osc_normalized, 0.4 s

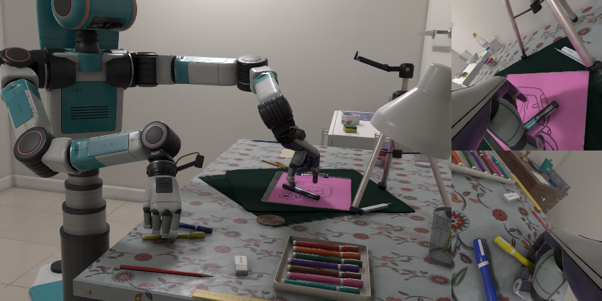R 698 -5 747, 0 0 -100, 94 -35 0, 7, tips 18 29 104, 18 66 105, 6 36 87, -9 32 78, -18 32 70. L 599 434 799, 0 0 -100, 8 -100 0, 42, tips 15 -6 122, 16 -89 122, 6 -36 87, -9 -31 78, -18 -32 70. Camera 1582 -412 1167, -83 50 -22, 51 86 4

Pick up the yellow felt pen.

[-0.003, -0.002, -0.001, 0.000, 0.000, -0.002, 1.00, 0.000, 0.032, 0.000, 0.010, -0.040, -0.008, 0.000, 0.000, 0.000, 0.000, 0.000, 0.000, 0.000, 0.000, 0.000, 0.000, -0.004, 0.000, 0.000, 0.000, -0.002, 0.11, 0.000, 0.000, 0.000, 0.000, 0.000, 0.000, 0.000, 0.000, 0.000, 0.000, 0.000, 0.000, 0.000, 0.000, 0.000]
